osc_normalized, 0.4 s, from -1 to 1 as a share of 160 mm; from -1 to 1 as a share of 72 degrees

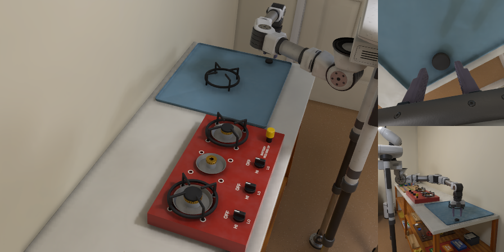R 589 -494 57, 0 0 -100, 94 -35 0, 48. Base. Camera 280 1518 1164, 26 -74 -62, -93 -36 4

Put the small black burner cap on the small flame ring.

[0.010, 0.009, -0.196, 0.000, 0.000, 0.000, 0.12, 0.000, 0.000, 0.000]
